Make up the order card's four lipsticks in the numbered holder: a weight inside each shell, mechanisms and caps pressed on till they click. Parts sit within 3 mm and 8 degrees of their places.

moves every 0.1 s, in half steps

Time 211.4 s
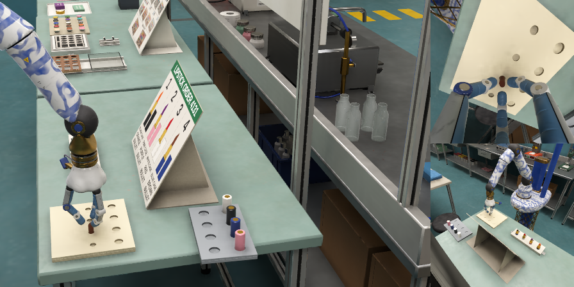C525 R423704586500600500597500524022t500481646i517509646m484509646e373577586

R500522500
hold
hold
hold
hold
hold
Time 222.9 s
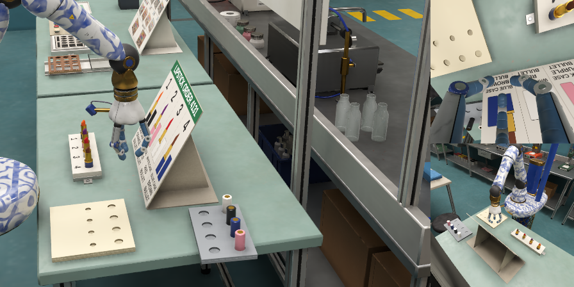C525 R442682632500600500549500587033t500475647i521512647m479512647e385570603

R535506421500464500500
R541508422500464500500
R548508426500462500500
R554506432498462499500
R559506435498464499500
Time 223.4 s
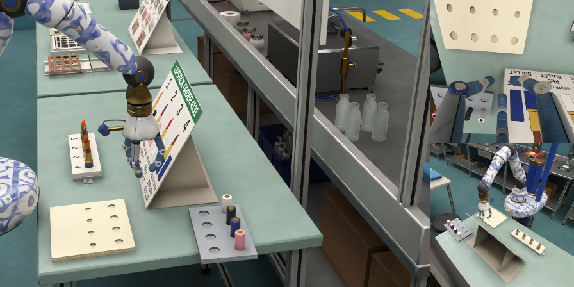C525 R454684612499600500517500598033t500475647i521512647m479512647e391573594

R564508443499464497500
R570508448501464498500
R576508457501464498500
R581508464498464499500
R584508475499462497500
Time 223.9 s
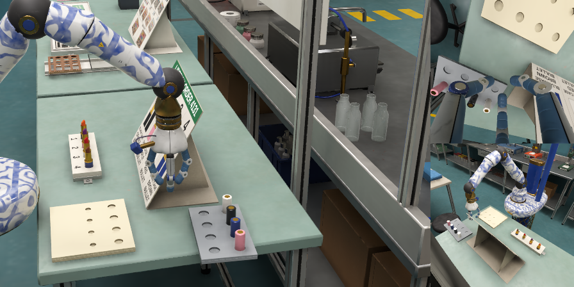C525 R472686599499600500484500599033t500475647i521512647m479512647e404583586

R586506484499462497500
R587506491499464497500
R589506499499464497500
R588506505501464498500
R586508507501464498500
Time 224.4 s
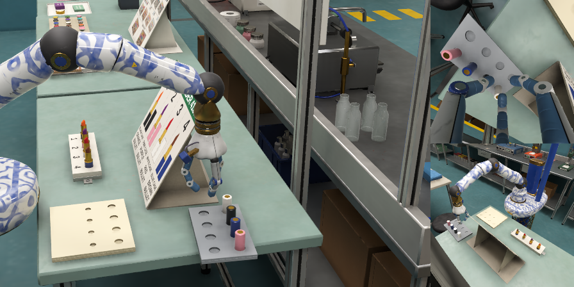C525 R495687596499600500453499588033t500475647i521512647m479512647e418601585

R577512508499464497500
R560516508499466497500
R536520505499478497500
R515522502
R503514502
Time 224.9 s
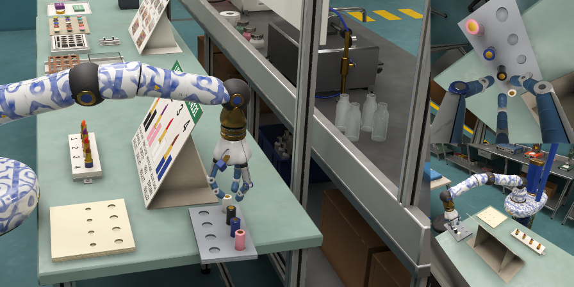C525 R507691597499600500434500575033t500475647i521512647m479512647e427620590

hold
hold
hold
hold
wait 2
R499512497
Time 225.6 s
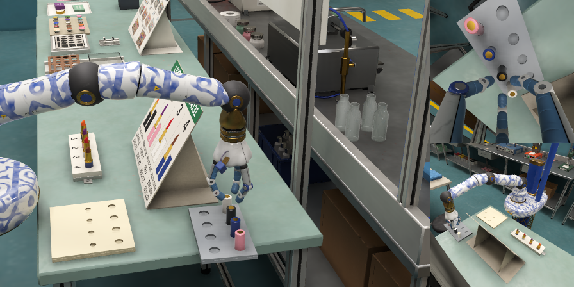C525 R508692597500600500434500575033t500475647i521512647m479512647e427620590

R499526495
R499538495
R499540497
R500538500
R500530500
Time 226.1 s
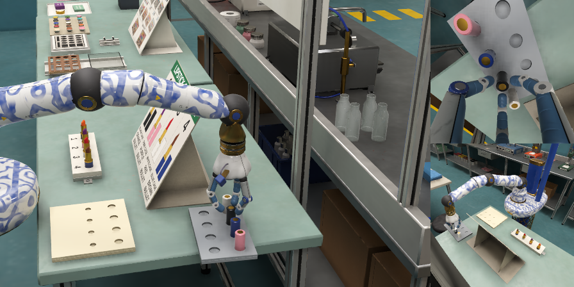C525 R507700596500600500434500575033t500475647i521512647m479512647e428623589

R500518500
hold
hold
hold
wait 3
Rt500506500i495497500m505497500
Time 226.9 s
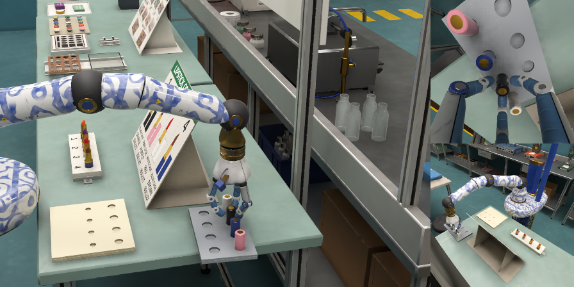C525 R507703596500600500434500575033t500475647i521512647m479512647e428624589

Rt500511500i491495500m509495500
Rt500505499i494497498m506497498
Rt500501500i498499500m501499500
Rt500505497i493496496m507496496
Rt500513495i485492493m515492493
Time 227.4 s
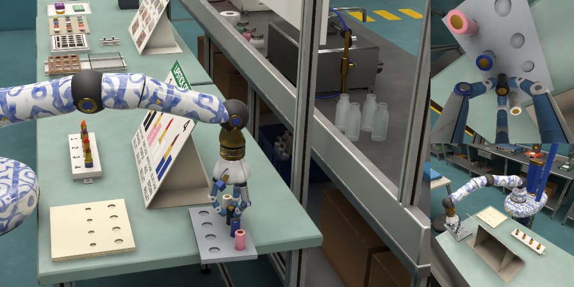C525 R507703596500600500434500575020t500482646i516509646m484509646e428624589

Rt500518491i478488487m522488487
Ri479488487
R500488500
R500468500500498500500
R487448499
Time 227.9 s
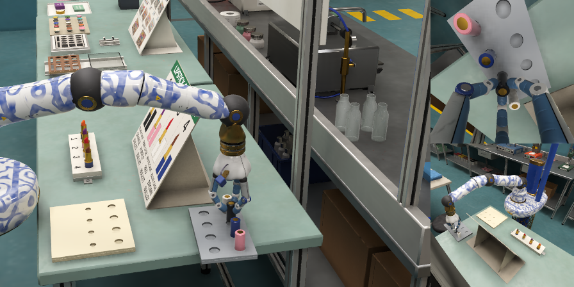C525 R507699596500600500433500575018t500484646i514509646m485508646e428622589

R466432494
R440434488
R412452483502498501500
R394472486i481487488m521489487
R387482494
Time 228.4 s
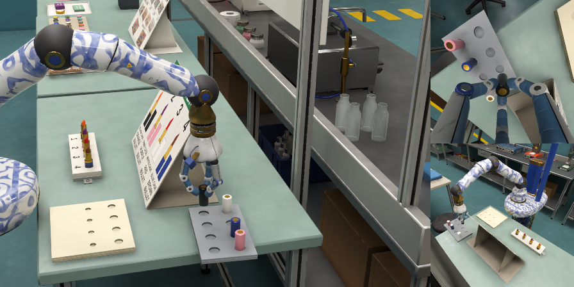C525 R488687594501600500433501574018t500484646i515509646m485508646e415596582

R389486507499498502500
R392486522
R396488539
R402488552
R410488566501498503500
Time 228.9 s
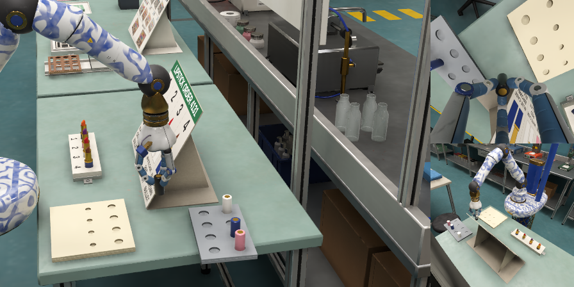C525 R461684602501600499432501573018t500484646i515509646m485508646e397577584

R417488574
R423488580501498503500
R429490586
R433490590501498503500
R438490593
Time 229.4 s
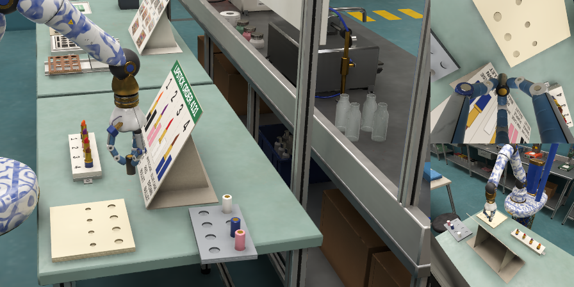C525 R442681624501600500431501572018t500484646i515509646m485508646e386570593

R443490597
R448490597
R448490597501498503500
R448490597
R449490598
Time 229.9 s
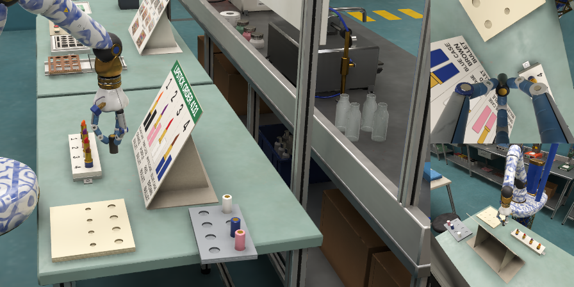C525 R429679650500600499430500572018t500484646i515509646m485508646e383568602

R451490599
R449490598502498501500
R451490599
R449492598
R449492598500498500500
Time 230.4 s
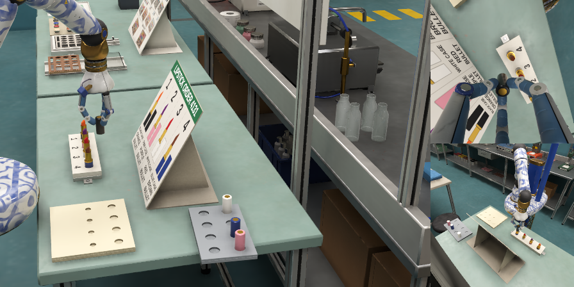C525 R416676676500600499430500571018t500484646i515509646m485508646e384571613

R450490596
R449490598
R451490599
R449492598502498501500
R451494594
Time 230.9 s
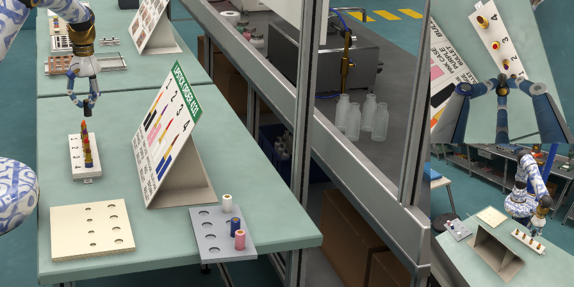C525 R403674701500600499429500570018t500484646i515509646m485508646e385577628

R455498587
R465506568i481486487m521490487
R479518539503498499500
R492518514
R498510503
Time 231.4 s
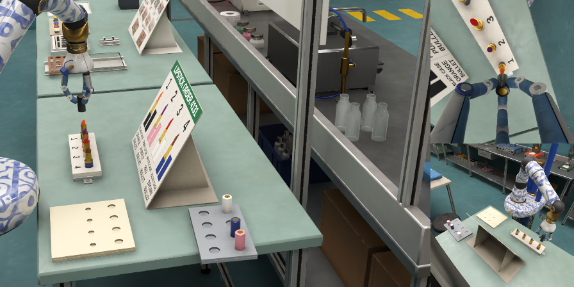C525 R397677714500600500428500570017t500484646i515508646m486509645e385584639

hold
hold
hold
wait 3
R501512498
R503524499
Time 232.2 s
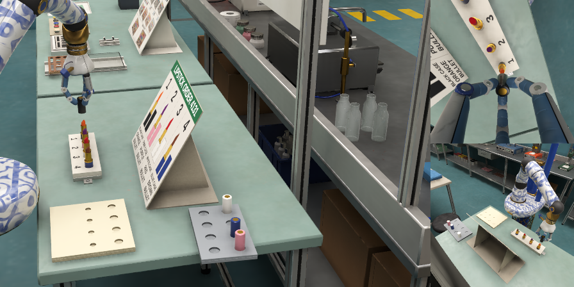C525 R397678714500600500428500570017t500484646i515508646m486509645e385584639

R503536499
R500540500
R500536500i480488488m520489488
R500528500
R499516497
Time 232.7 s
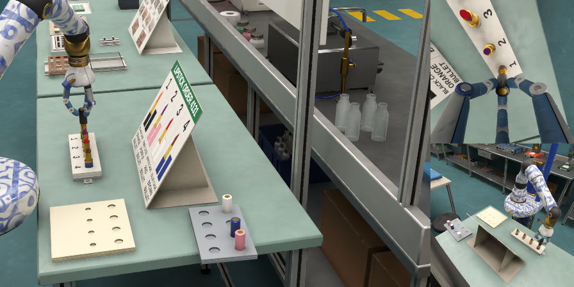C525 R397687714500600500428500570017t500484646i515508646m486509646e387587642

hold
hold
hold
R499502502
R499506502
R502508501
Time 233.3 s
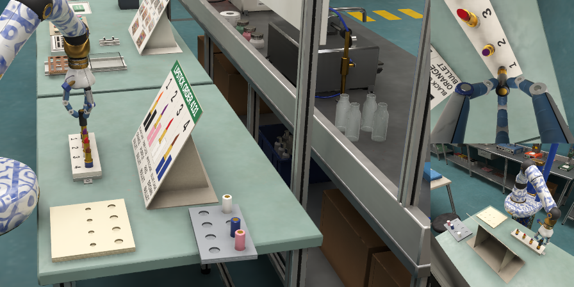C525 R397688714500600500428500570017t500484646i515508646m486509646e387588642

R500510500
R500510500
R500510500
R501510498
R501510498
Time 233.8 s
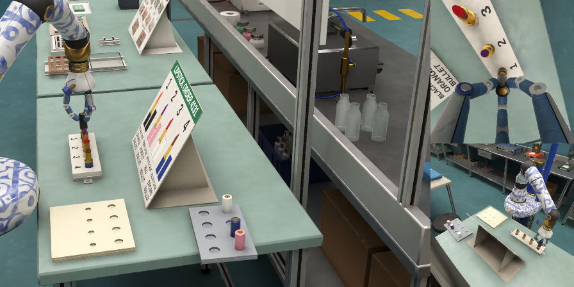C525 R397691714500600500428500570017t500484646i515508646m486509646e388589643

R500510500
R500510500
R500512500
R500512500
R498510499
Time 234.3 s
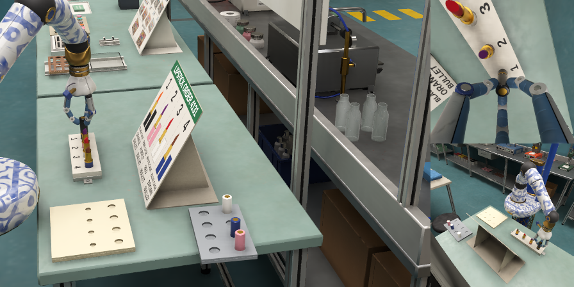C525 R397694714500600500428500570017t500484646i515508646m486509645e388590644

R498508499
R500512500
R500516500
R500518500
R501520498
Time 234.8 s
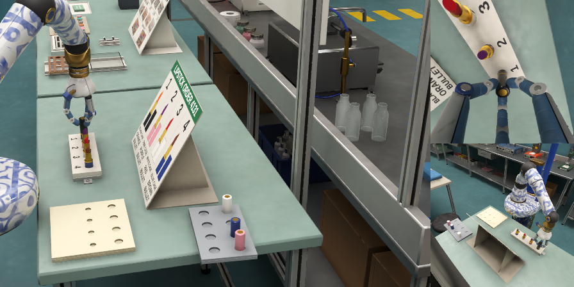C525 R397695714500600501428500569017t500484645i515508646m486509645e388591645

R500500500
hold
Ri479488488m520488488
hold
hold
